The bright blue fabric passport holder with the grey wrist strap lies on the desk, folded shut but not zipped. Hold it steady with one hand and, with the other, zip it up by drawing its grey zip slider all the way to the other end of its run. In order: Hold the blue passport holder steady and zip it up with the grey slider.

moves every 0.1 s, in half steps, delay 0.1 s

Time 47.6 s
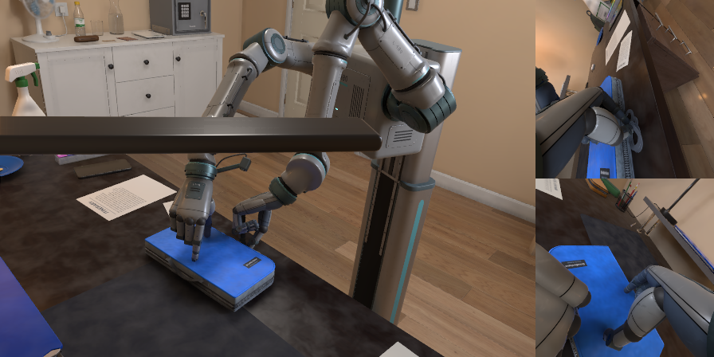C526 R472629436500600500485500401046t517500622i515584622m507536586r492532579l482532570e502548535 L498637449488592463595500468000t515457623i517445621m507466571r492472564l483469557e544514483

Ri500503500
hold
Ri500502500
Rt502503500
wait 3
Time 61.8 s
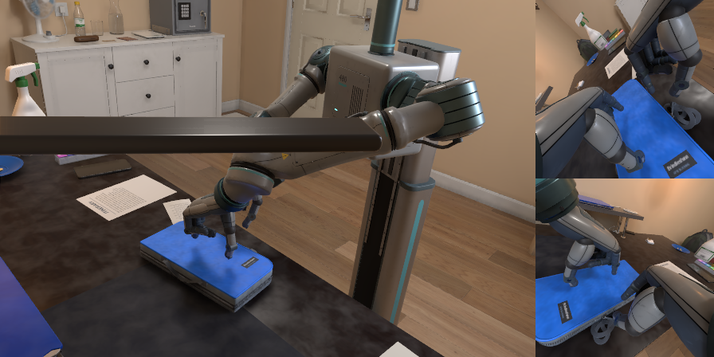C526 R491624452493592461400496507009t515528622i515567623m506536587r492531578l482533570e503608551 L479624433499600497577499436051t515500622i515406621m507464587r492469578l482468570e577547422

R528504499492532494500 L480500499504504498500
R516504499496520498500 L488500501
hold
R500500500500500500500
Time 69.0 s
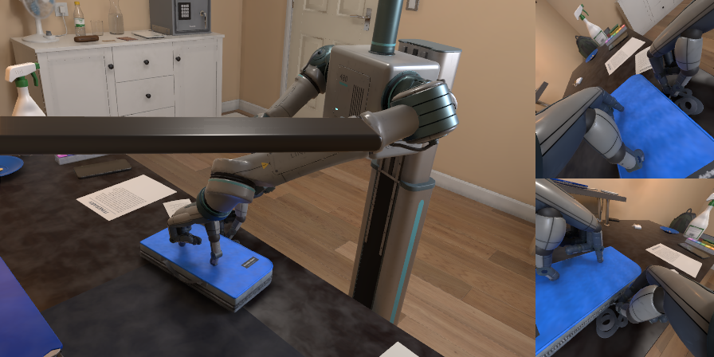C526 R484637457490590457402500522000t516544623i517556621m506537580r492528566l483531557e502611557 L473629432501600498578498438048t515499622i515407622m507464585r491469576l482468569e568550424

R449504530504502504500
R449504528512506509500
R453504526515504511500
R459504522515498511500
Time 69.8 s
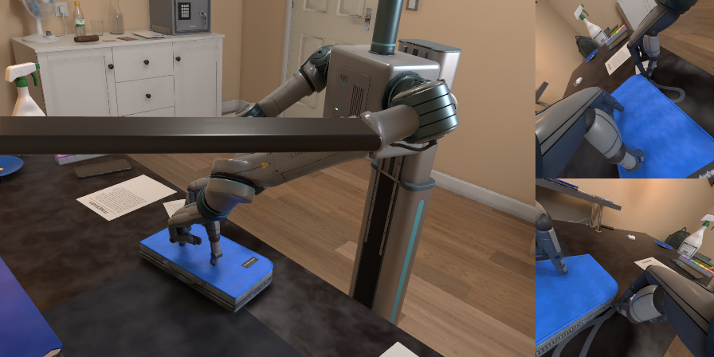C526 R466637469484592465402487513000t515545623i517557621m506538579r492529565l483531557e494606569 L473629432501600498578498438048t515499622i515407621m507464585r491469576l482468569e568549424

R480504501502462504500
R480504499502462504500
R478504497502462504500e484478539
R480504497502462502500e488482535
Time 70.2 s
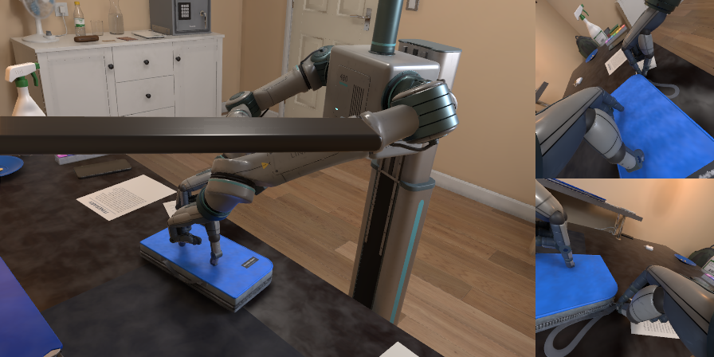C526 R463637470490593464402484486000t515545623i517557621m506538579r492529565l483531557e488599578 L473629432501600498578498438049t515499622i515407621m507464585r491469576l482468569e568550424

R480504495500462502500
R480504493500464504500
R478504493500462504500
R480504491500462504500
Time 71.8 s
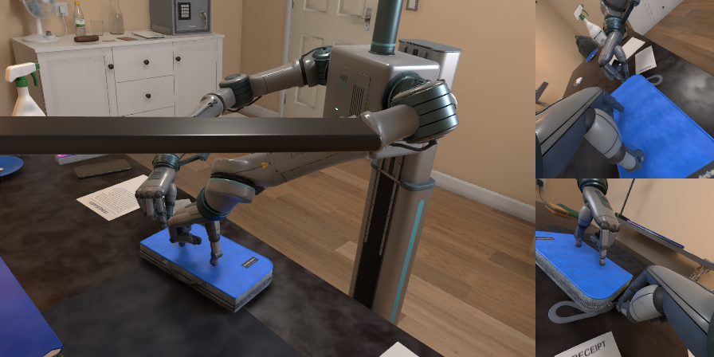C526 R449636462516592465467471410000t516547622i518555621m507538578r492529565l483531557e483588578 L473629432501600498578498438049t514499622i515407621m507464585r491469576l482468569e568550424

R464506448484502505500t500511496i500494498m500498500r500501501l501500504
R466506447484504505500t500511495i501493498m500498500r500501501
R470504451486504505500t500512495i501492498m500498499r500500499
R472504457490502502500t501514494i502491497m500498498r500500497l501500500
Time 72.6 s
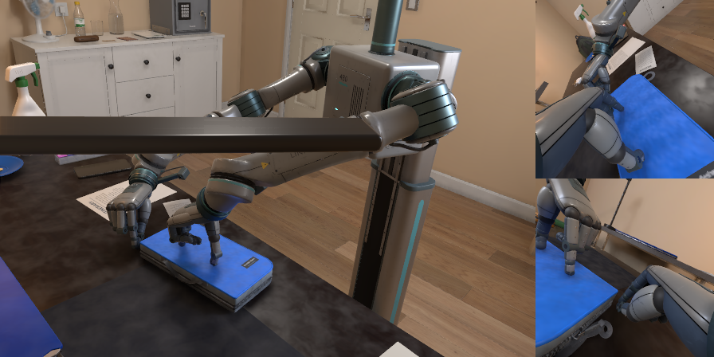C526 R437636444510586450468456416000t516545623i518555621m506537578r492529565l483531558e492592553 L473629432501600498578498438049t515499622i515407621m507464585r491469576l482468569e568549424

R491506484t500504497i499498499m500499496l501500499
Rt500504498m500498498r499500500l501500502
R498506496t500504498i500499499m500498499r500500502l501501504
Rm500498501r500500503l501501505
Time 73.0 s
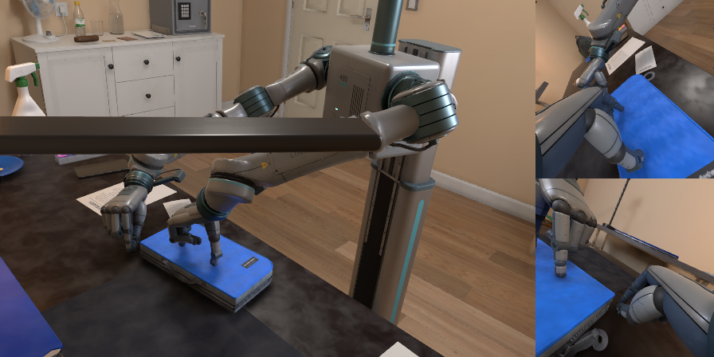C526 R436636442510586450468456416000t515543622i517554621m506536576r492529565l483530557e496587543 L473629432501600498578498438049t515499622i515407621m507464585r491469576l482468569e568549424

Rr500500502l501501504
R498504496m500499501r500500501l501500503
R498502496r500500501 L506528496
Rm501499501e496508504 Le510522494
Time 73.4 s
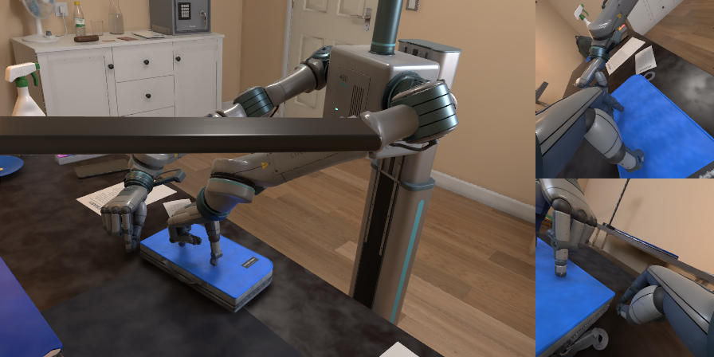C526 R436636442510586450468456416000t515543622i517554621m506534577r492529569l483531562e496587543 L473629432501600498578498438049t515499622i515407621m507464585r491469576l482468569e568550424

Re493518512 Le512526493
Rl500500501e485528523 Le514530493
Re483532525 Le514534495
Re483532523 Le516536495
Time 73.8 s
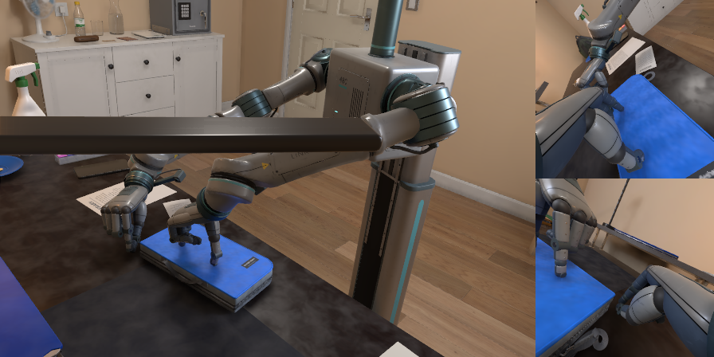C526 R436636442510586450468456416000t516542622i517554621m507534577r492529570l483531562e494591546 L473629432501600498578498438049t515499622i515407621m507464585r491469576l482468569e569551424

Rm500500501e485530521 Le516538495
R498504498500498500500l501501501e485528519 Le516538495
Re487526515 Le514540495
Re489524513 Le514538495
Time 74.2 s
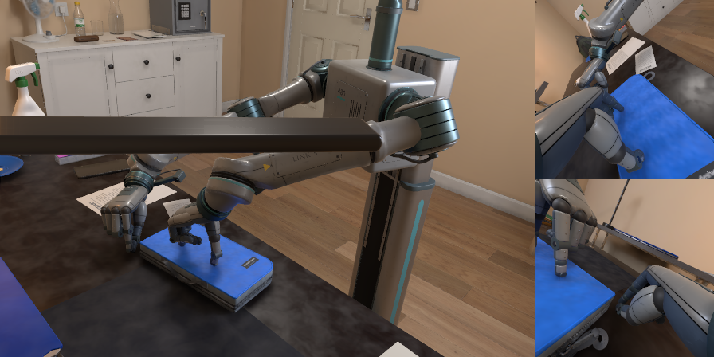C526 R436636442510586450468455416000t516543622i517554621m507534577r492529570l483531563e491597551 L473629432501600498578498438049t515499622i515407621m507464585r491469576l482468569e570556425

R500504496e490522510 Le514536493
R500504496e492518508 Le512534493
Re494512504 Lt501500500e510528494
L506530496
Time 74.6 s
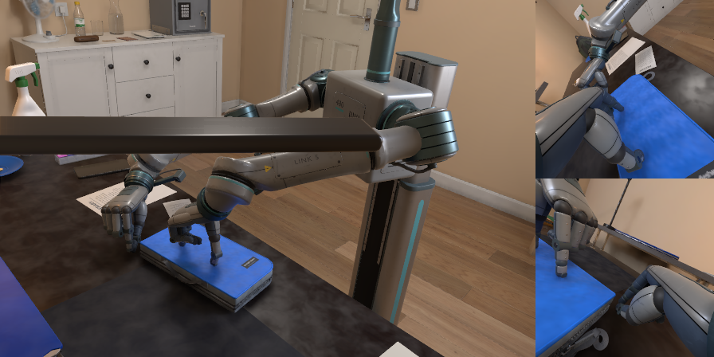C526 R436636442510586450468455416000t516543622i517554621m507534577r492529570l483531563e489602553 L473629432501600498578498438049t514499622i515407621m507464585r491469576l482468569e572561425

R498504496
hold
hold
R504494506516500499500t500505498
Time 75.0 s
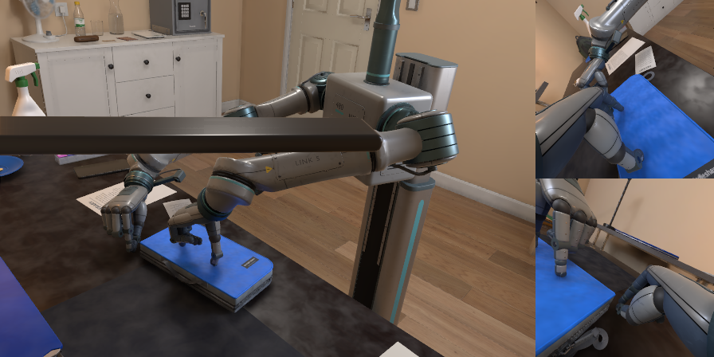C526 R436636442510586450468455416000t516543622i517554621m507534577r492529570l483531563e488603553 L473629432501600498578498438048t514498621i515406621m507464585r491469576l482468569e572561425

R511482514530500497500t500500499i500502500m500500502r499501501l500500502
R511478520534500496500t499491500i499509502m500501503r499501503
R513484523532498495500t499487500i498512502m500501507l500500502
R517490529524494489500t499488500m500501507r500501503l500501502e492482510
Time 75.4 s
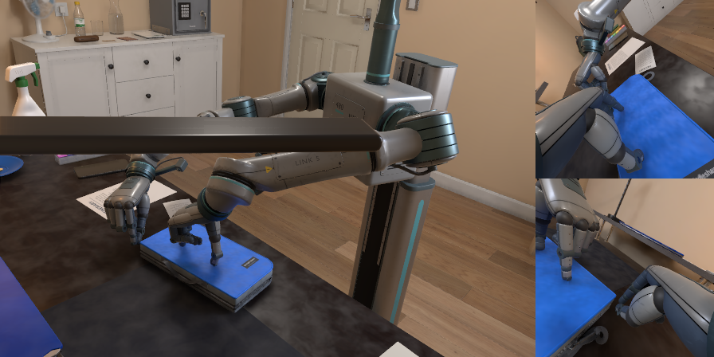C526 R438633445511593465468470410000t516540622i517558621m506534578r492530572l482531564e486595555 L473629432501600498578498438048t514498621i515406621m507464585r491469576l482468569e572561425

R522500533511492481500t500494500i499504500m500501506r500501503l500501502
R522508533505492478500r500501503l500501502
R521510529505492478500r500500503l500501505
R517518515503494486500r500500502
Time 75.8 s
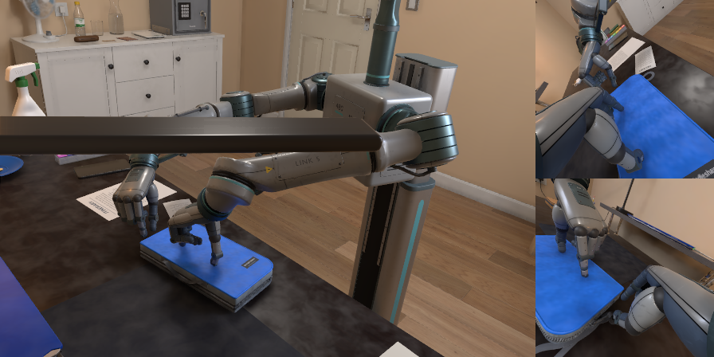C526 R443631453523594476470484406007t515529622i515566622m507536586r491531576l482532566e484594559 L473629432501600498578498438048t514498621i515406621m507464585r491469576l482468569e572562425

R510524504l500500502
R504524500l500500501
R502518500
R502514502
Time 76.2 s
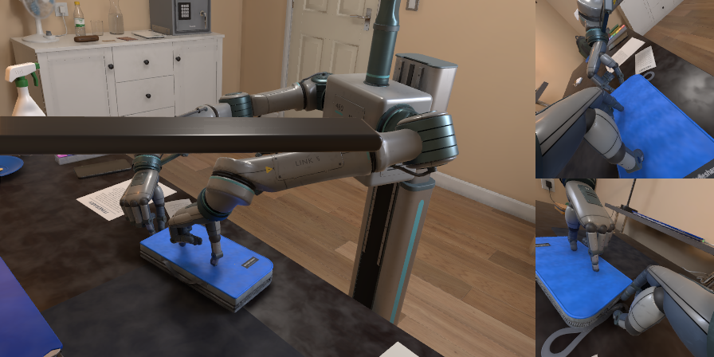C526 R446635456529593478471487405007t515529622i515566622m507536586r491531578l482532570e483596561 L473629432501600498578498438048t514498621i515406621m507464585r491469576l482468569e572562425

R504510504
R504508506
R504508506
R504508508
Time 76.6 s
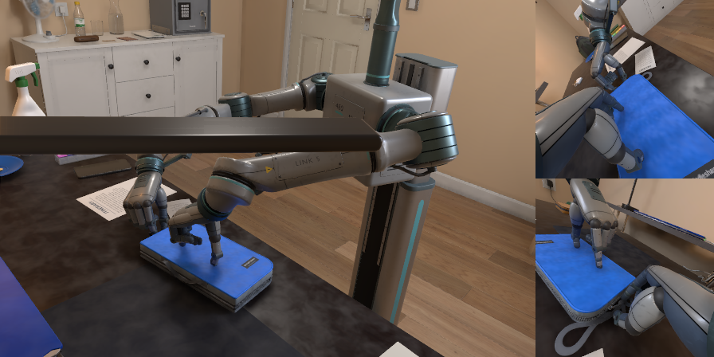C526 R448636457529593478471487405007t515529622i515566622m507536586r491531578l482532570e483597564 L473629432501600498578498438048t514498621i515406621m507464585r491469576l482468569e572562425

R504506508
hold
hold
hold
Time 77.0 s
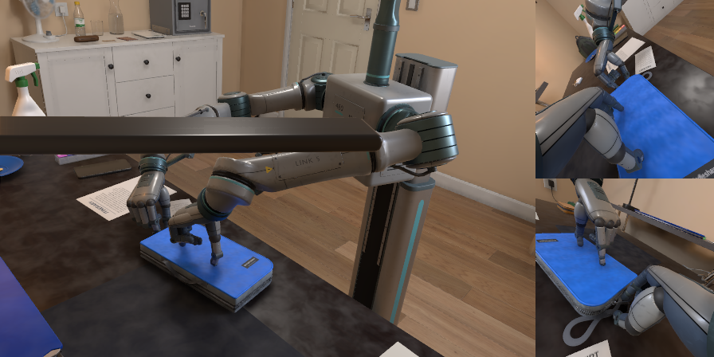C526 R449637459529593478471487405007t515529622i515566622m507536586r491531578l482532570e482597567 L473629432501600498578498438048t514498621i515406621m507464585r491469576l482468569e572562425

hold
hold
hold
hold
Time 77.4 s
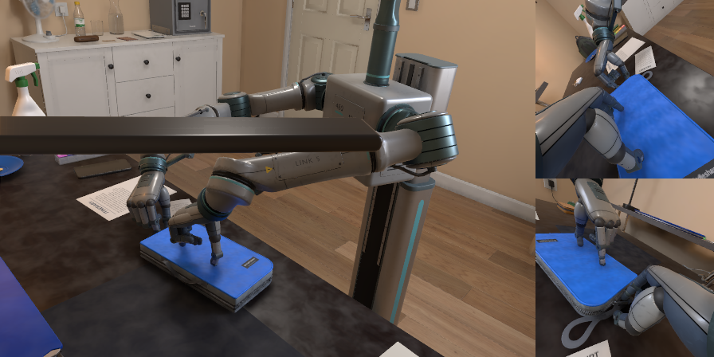C526 R449637459529593478471487405007t515529622i515566622m507536586r491531578l482532570e482597567 L473629432501600498578498438048t514498621i515406621m507464585r491469576l482468569e572562425

hold
hold
hold
hold
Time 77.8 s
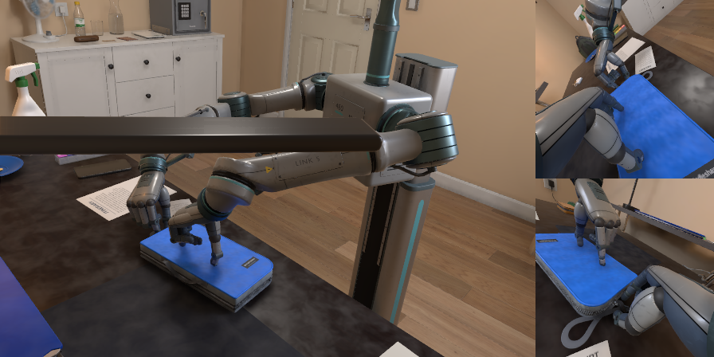C526 R449637459529593478471487405007t515529622i515566622m507536586r491531578l482532570e482597567 L473629432501600498578498438048t514498621i515406621m507464585r491469576l482468569e572562425

hold
hold
hold
hold
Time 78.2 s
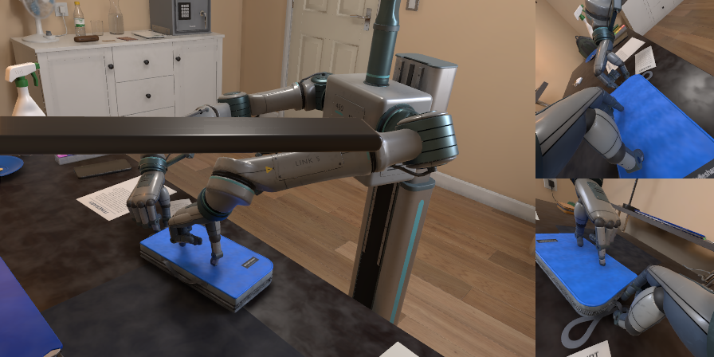C526 R449637459529593478471487405007t515529622i515566622m507536586r491531578l482532570e482597567 L473629432501600498578498438048t514498621i515406621m507464585r491469576l482468569e572562425

hold
hold
hold
hold
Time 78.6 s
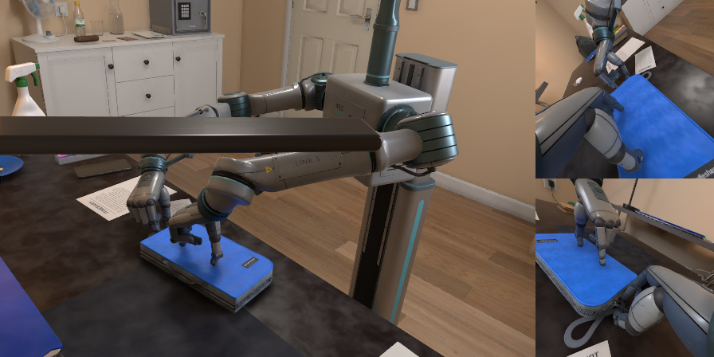C526 R449637459529593478471487405007t515529622i515566622m507536586r491531578l482532570e482597567 L473629432501600498578498438048t514498621i515406621m507464585r491469576l482468569e572562425

hold
hold
hold
hold
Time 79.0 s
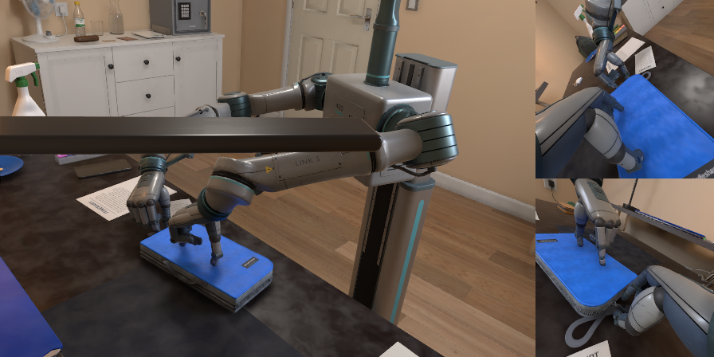C526 R449637459529593478471487405007t515529622i515566622m507536586r491531578l482532570e482597567 L473629432501600498578498438048t514498621i515406621m507464585r491469576l482468569e572562425

hold
Rt500504500i500502501
Rt500505500i500501501
Rt500505500i500499500
Rt500505500i500495500
Rt500504500
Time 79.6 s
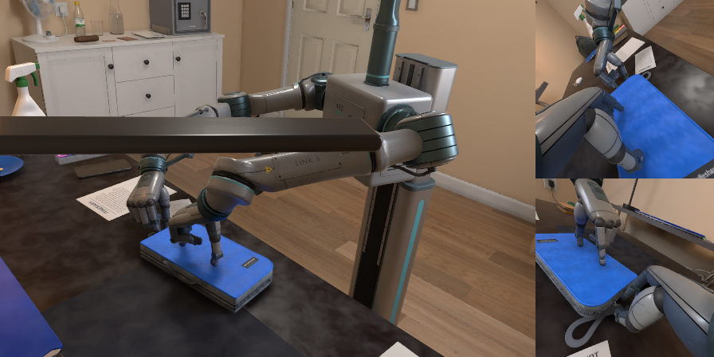C526 R449637459529593478471487405002t515534622i515566623m507536586r491531578l482532570e482597567 L473629432501600498578498438048t514498621i515406621m507464585r491469576l482468569e572562425

Rt500504500
Rt500504500i501496499
Rt500504500i501495499
Rt500504500i500497500
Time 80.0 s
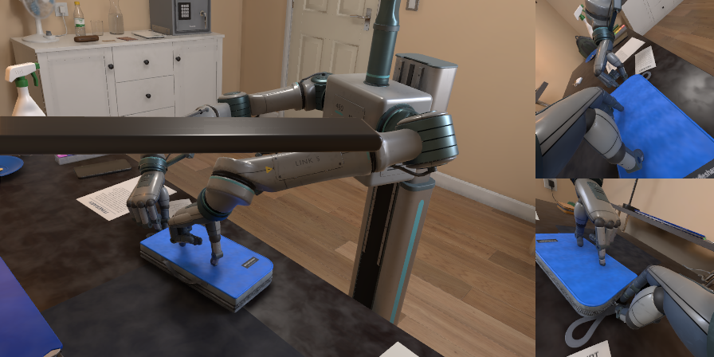C526 R449637459529593478471487405000t515538622i516561622m506536587r491531578l482532570e482597567 L473629432501600498578498438048t514498621i515406621m507464585r491469576l482468569e572562425

Rt500505500i499504501
Rt500505499i500503500
Ri501496499
Ri500501500
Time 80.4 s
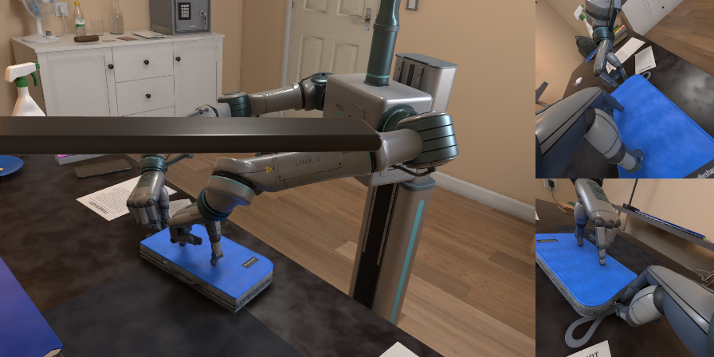C526 R449637459529593478471487405000t516540623i516562622m506537587r491531578l482532570e482597567 L473629432501600498578498438048t514498621i515406621m507464585r491469576l482468569e572562425

Ri499504501
hold
Ri499501500
Ri500497499
Rt499501499i500497500
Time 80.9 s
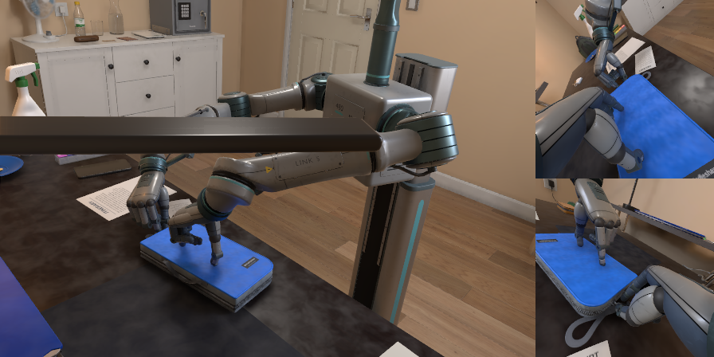C526 R449637459529593478471487405000t516541623i516564622m506537587r491531578l482532570e482597567 L473629432501600498578498438048t514498621i515406621m507464585r491469576l482468569e572562425

Ri500501500
hold
Rt499501499i500497499
hold
Rt500501500i500499500
Rt499500500i500504501
Rt500500499
Rt500500499i501497499
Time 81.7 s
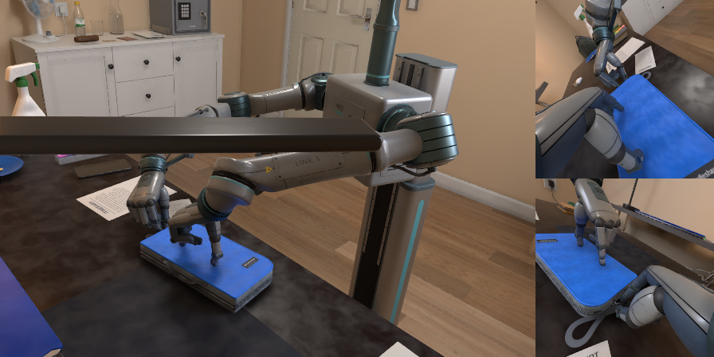C526 R449637459529593478471487405000t515539622i516563622m506536587r491531578l482532570e482597567 L473629432501600498578498438048t514498621i515406621m507464585r491469576l482468569e572562425

Ri500496499
Rt500499500i500499500
Ri499504501
hold
Ri501497499
Ri501496499
Ri500499500
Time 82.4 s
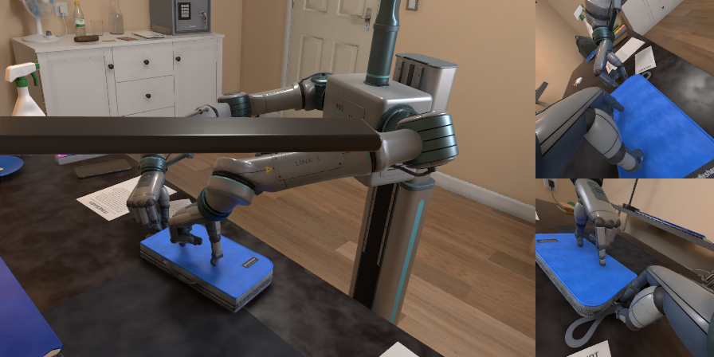C526 R449637459529593478471487405000t515538622i516561622m506536586r491531578l482532570e482597567 L473629432501600498578498438048t514498621i515406621m507464585r491469576l482468569e572562425

Rt500499500i499505501
Ri499504501
Ri500497499
hold
Ri500499500
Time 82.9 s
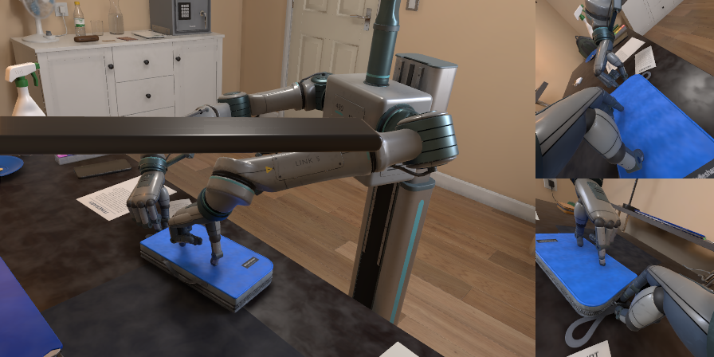C526 R449637459529593478471487405000t515537622i516562622m506536587r491531578l482532570e482597567 L473629432501600498578498438048t514498621i515406621m507464585r491469576l482468569e572562425

Ri499505501
Ri500504501
Ri501497499
hold
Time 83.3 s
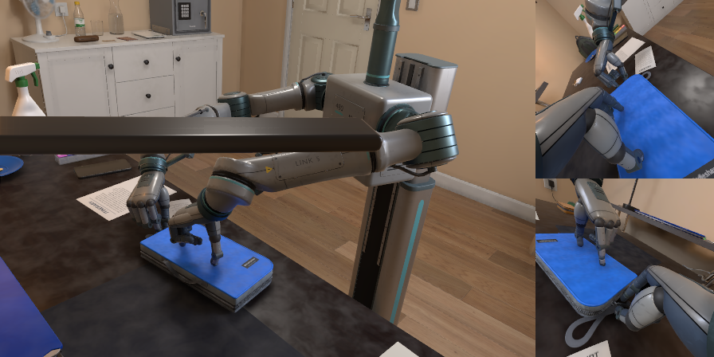C526 R449637459529593478471487405000t515537622i516563622m506536587r491531578l482532570e482597567 L473629432501600498578498438048t514498621i515406621m507464585r491469576l482468569e572562425

Ri500499500
Ri499505501
hold
Ri500497499
hold
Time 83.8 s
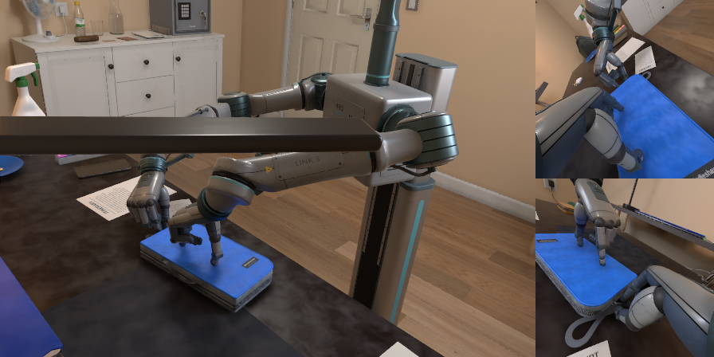C526 R449637459529593478471487405000t515537622i516564622m506536587r491531578l482532570e482597567 L473629432501600498578498438048t514498621i515406621m507464585r491469576l482468569e572562425

Ri500499500
Ri499504501
Rt500499500
Ri501497499
Ri501496499
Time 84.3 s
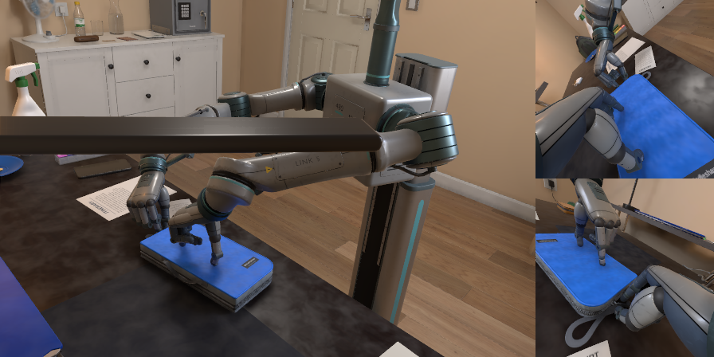C526 R449637459529593478471487405000t515536622i516563622m506536587r491531578l482532570e482597567 L473629432501600498578498438048t514498621i515406621m507464585r491469576l482468569e572562425

Ri500499500
Ri499505501
Rt500499500i499504501
Ri500497499
hold
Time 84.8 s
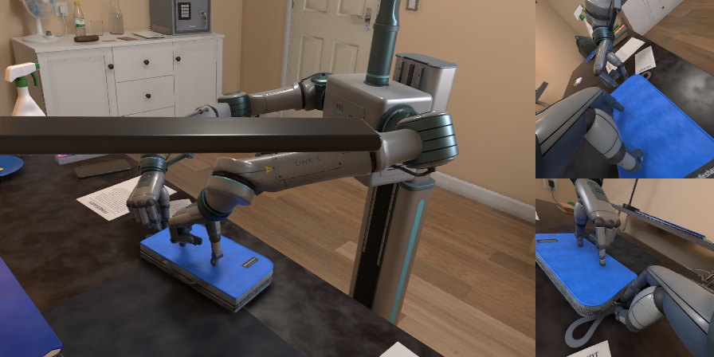C526 R449637459529593478471487405000t515536622i516564622m506536587r491531578l482532570e482597567 L473629432501600498578498438048t514498621i515406621m507464585r491469576l482468569e572562425

Ri500499500
Ri499504501
hold
Ri500497499
hold
Ri500499500
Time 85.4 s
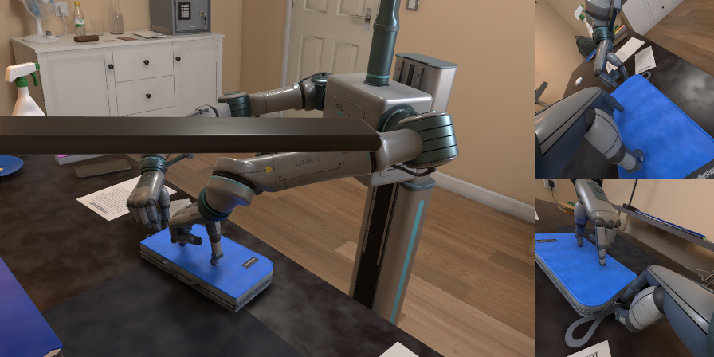C526 R449637459529593478471487405000t515535622i516562622m506536587r491531578l482532570e482597567 L473629432501600498578498438048t514498621i515406621m507464585r491469576l482468569e572562425

Ri499505501
Rt500499500i499504501
Ri500497499
Ri501496499
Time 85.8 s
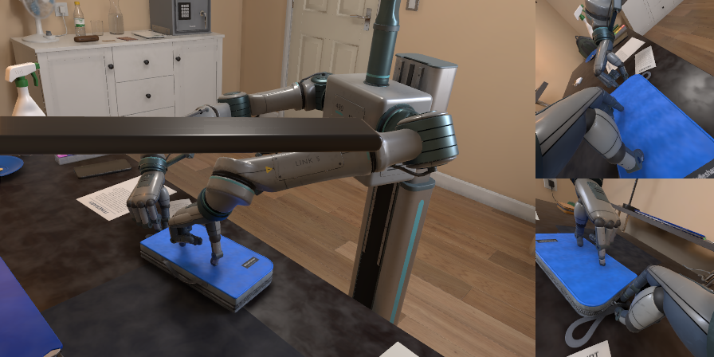C526 R449637459529593478471487405000t515535622i516563622m506536587r491531578l482532570e482597567 L473629432501600498578498438048t514498621i515406621m507464585r491469576l482468569e572562425

Ri500499500
Ri499504501
hold
Ri500497499
hold
Ri500499500
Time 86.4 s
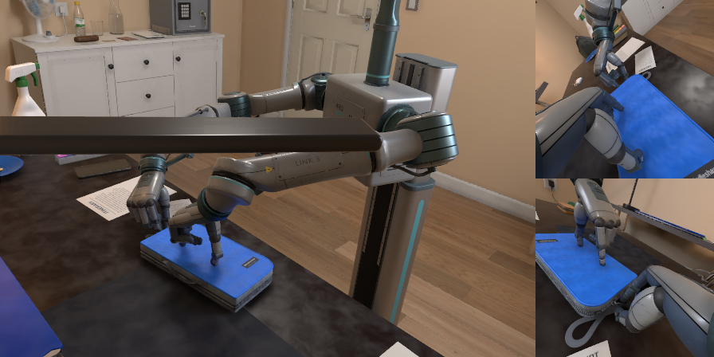C526 R449637459529593478471487405000t515534622i516561622m506536587r491531578l482532570e482597567 L473629432501600498578498438048t514498621i515406621m507464585r491469576l482468569e572562425

Ri499505501
Ri499504501
Ri500497499
Ri501496499
Ri500499500
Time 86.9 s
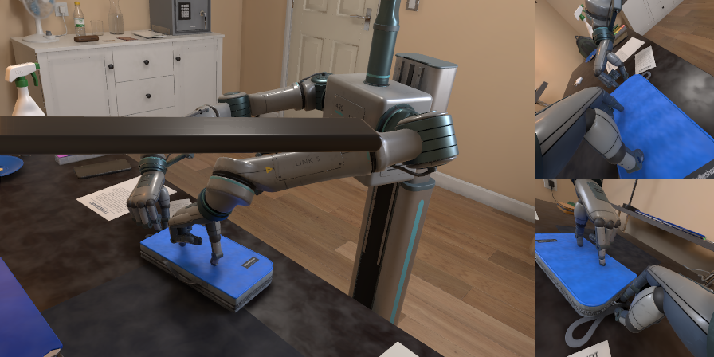C526 R449637459529593478471487405000t515534622i516562622m506536587r491531578l482532570e482597567 L473629432501600498578498438048t514498621i515406621m507464585r491469576l482468569e572562425

Ri499504501
hold
Rt500499500i500497499
hold
Ri500499500
Ri499505501
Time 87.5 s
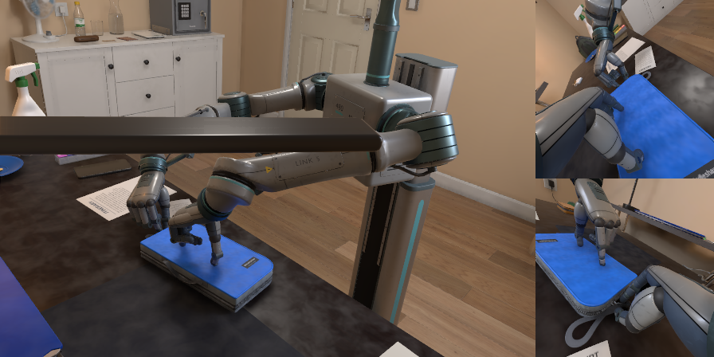C526 R449637459529593478471487405000t515534622i516559621m506536587r491531578l482532570e482597567 L473629432501600498578498438048t514498621i515406621m507464585r491469576l482468569e572562425

Ri499504501
Ri500497499
hold
Ri500499500
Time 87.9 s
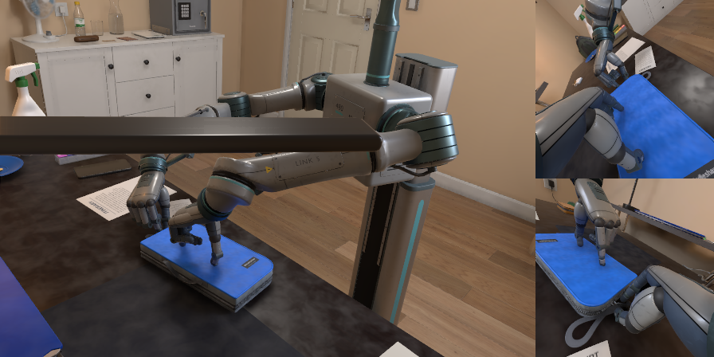C526 R449637459529593478471487405000t515534622i516561622m506536587r491531578l482532570e482597567 L473629432501600498578498438048t514498621i515406621m507464585r491469576l482468569e572562425

Ri499504501
hold
Ri500497499
hold
Ri500499500
Ri499505501
Ri499504501
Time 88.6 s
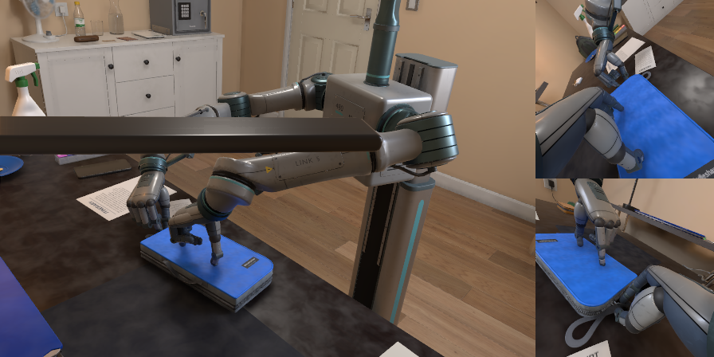C526 R449637459529593478471487405000t515534622i516560622m506536587r491531578l482532570e482597567 L473629432501600498578498438048t514498621i515406621m507464585r491469576l482468569e572562425

Ri500497499
hold
Ri500499500
Ri499505501
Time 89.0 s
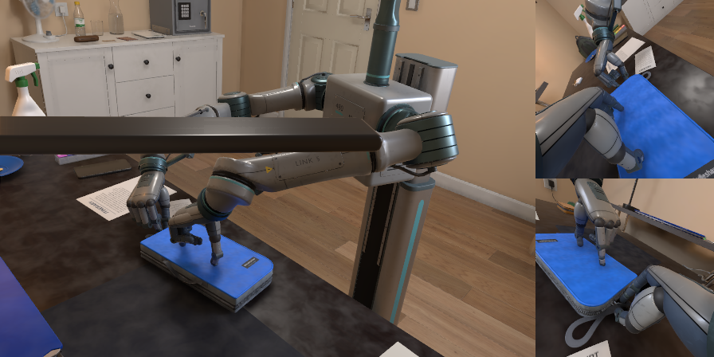C526 R449637459529593478471487405000t515534622i516559621m506536587r491531578l482532570e482597567 L473629432501600498578498438048t514498621i515406621m507464585r491469576l482468569e572562425

Ri499504501
Ri500497499
hold
Ri500499500
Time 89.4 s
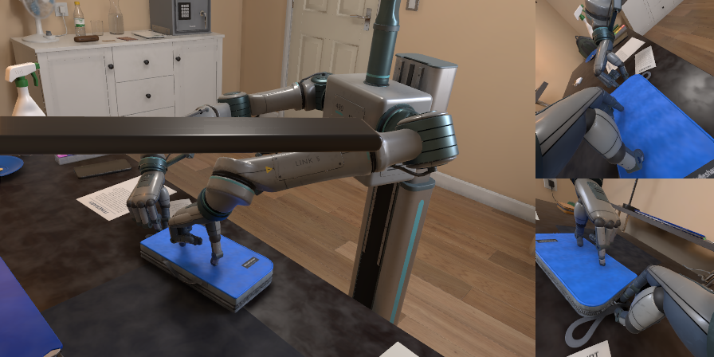C526 R449637459529593478471487405000t515534622i516561622m506536587r491531578l482532570e482597567 L473629432501600498578498438048t514498621i515406621m507464585r491469576l482468569e572562425

Ri499505501
Ri499504501
Ri500497499
hold
Ri500499500
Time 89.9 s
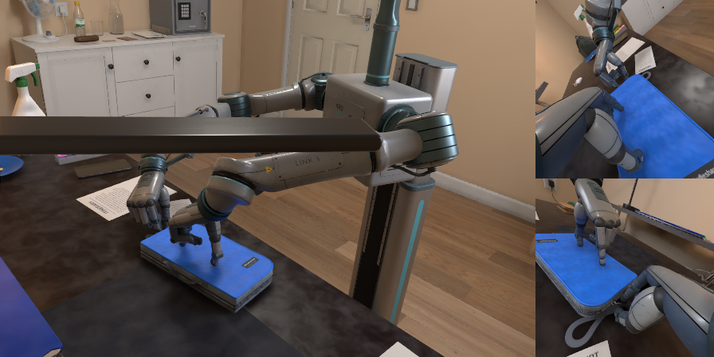C526 R449637459529593478471487405001t515534622i516562622m506536587r491531578l482532570e482597567 L473629432501600498578498438048t514498621i515406621m507464585r491469576l482468569e572562425

Ri499504501
hold
Ri500497499
hold
Ri500499500
Ri499505501
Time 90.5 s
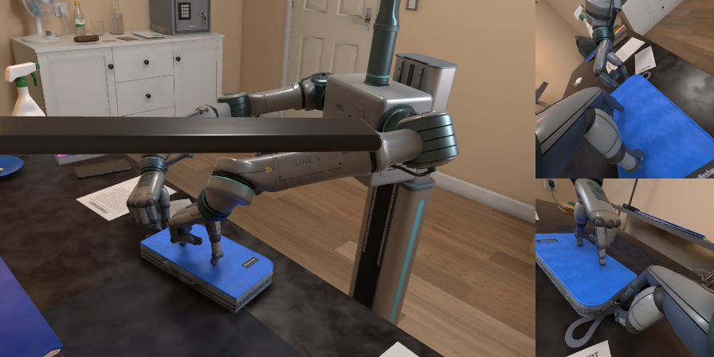C526 R449637459529593478471487405000t515534622i516559621m506536587r491531578l482532570e482597567 L473629432501600498578498438048t514498621i515406621m507464585r491469576l482468569e572562425

Ri499504501
Ri500497499
hold
Ri500499500
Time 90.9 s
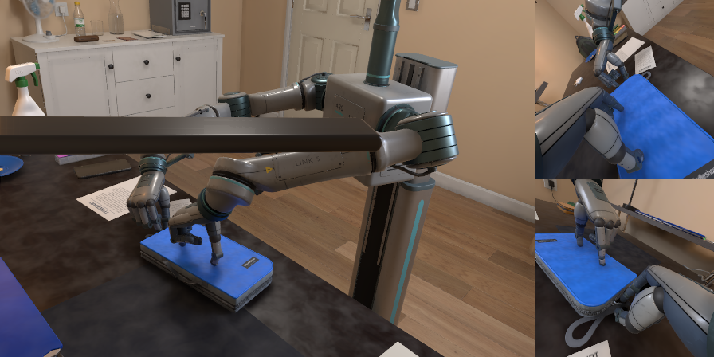C526 R449637459529593478471487405000t515534622i516561622m506536587r491531578l482532570e482597567 L473629432501600498578498438048t514498621i515406621m507464585r491469576l482468569e572562425

Ri499505501
Ri499504501
Ri500497499
hold
Ri500499500
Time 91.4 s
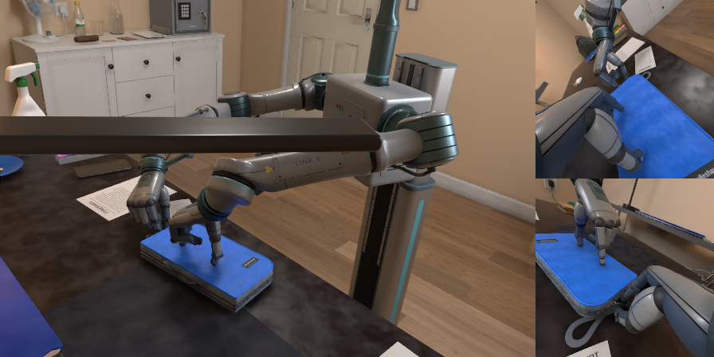C526 R449637459529593478471487405000t515534622i516562622m506536587r491531578l482532570e482597567 L473629432501600498578498438048t514498621i515406621m507464585r491469576l482468569e572562425

Ri499504501
hold
Ri500497499
hold
Ri500499500
Ri499505501
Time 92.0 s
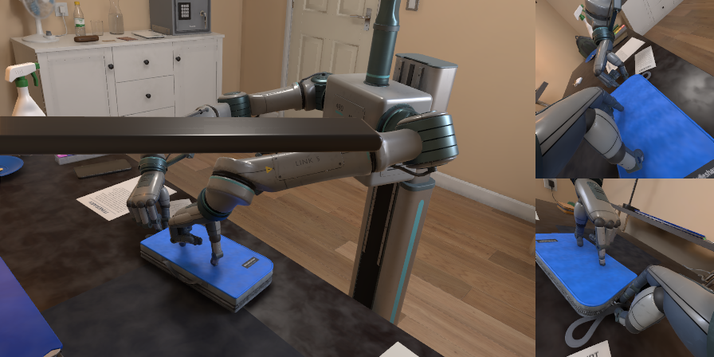C526 R449637459529593478471487405000t515534622i516559621m506536587r491531578l482532570e482597567 L473629432501600498578498438048t514498621i515406621m507464585r491469576l482468569e572562425

Ri499504501
Ri500497499
hold
Ri500499500
